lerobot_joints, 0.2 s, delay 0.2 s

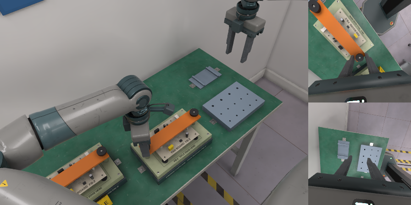R joints 107 57 -99 109 -80 92 -42, 561 -336 202, 0 0 -100, -100 -7 0, 60. L joints 105 38 -105 127 96 -79 -30, 471 148 132, 0 0 -100, -89 46 0, 43. Torso joints 658. Base. Camera 106 295 819, 56 -31 -77, -56 -83 -7
{"right_j1.pos": 107.0, "right_j2.pos": 56.5, "right_j3.pos": -99.0, "right_j4.pos": 108.8, "right_j5.pos": -79.6, "right_j6.pos": 91.9, "right_j7.pos": -42.4, "right_grip.pos": 47, "left_j1.pos": 104.6, "left_j2.pos": 37.9, "left_j3.pos": -104.7, "left_j4.pos": 127.1, "left_j5.pos": 95.9, "left_j6.pos": -78.5, "left_j7.pos": -30.3, "left_grip.pos": 33, "t1.pos": 658.1, "forward.pos": 0.0, "left.pos": 0.0, "turn_left.pos": 0.0}

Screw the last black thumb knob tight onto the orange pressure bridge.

{"right_j1.pos": 107.0, "right_j2.pos": 56.5, "right_j3.pos": -98.9, "right_j4.pos": 108.8, "right_j5.pos": -79.6, "right_j6.pos": 91.9, "right_j7.pos": -42.4, "right_grip.pos": 47, "left_j1.pos": 106.6, "left_j2.pos": 37.5, "left_j3.pos": -107.1, "left_j4.pos": 127.2, "left_j5.pos": 96.4, "left_j6.pos": -76.5, "left_j7.pos": 31.5, "left_grip.pos": 33, "t1.pos": 657.8, "forward.pos": 0.0, "left.pos": -0.1, "turn_left.pos": 0.0}
